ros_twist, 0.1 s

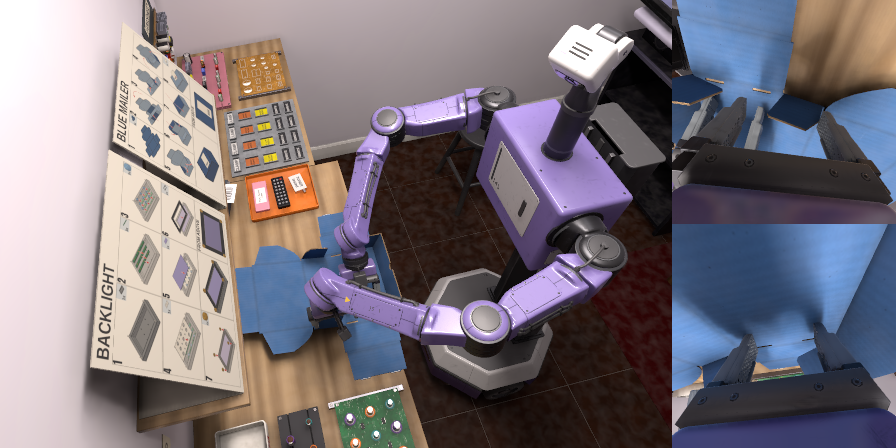R 531 82 20, 1 54 -84, -100 2 0, 75. L 615 123 70, -7 -10 -99, 100 -2 -7, 94. Base. Camera 661 615 1184, -8 -57 -82, -97 23 -6

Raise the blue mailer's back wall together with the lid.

right_twist: {linear: {x: 0.000, y: 0.000, z: 0.000}, angular: {x: 0.00, y: 0.00, z: 0.00}}
right_gripper: {position: 0.075}
left_twist: {linear: {x: -0.065, y: 0.004, z: 0.053}, angular: {x: -0.02, y: 0.17, z: -0.06}}
left_gripper: {position: 0.094}
cmd_vel: {linear: {x: 0.000, y: 0.000}, angular: {z: 0.00}}
